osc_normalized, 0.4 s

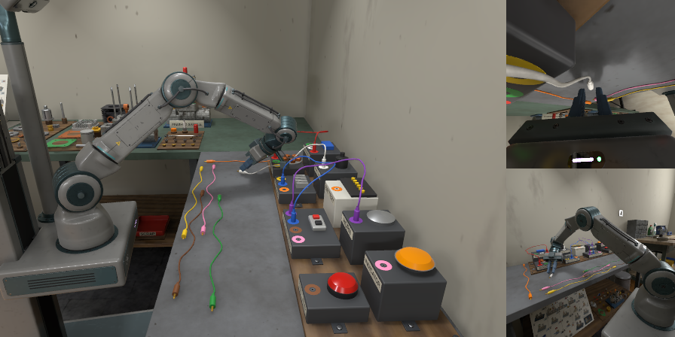R 559 218 32, -51 49 -71, -69 -72 0, 19. Camera 366 -942 495, 17 91 -37, 98 -19 0

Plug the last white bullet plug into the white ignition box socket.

[-0.028, 0.023, -0.089, 0.000, 0.000, 0.000, 0.65]
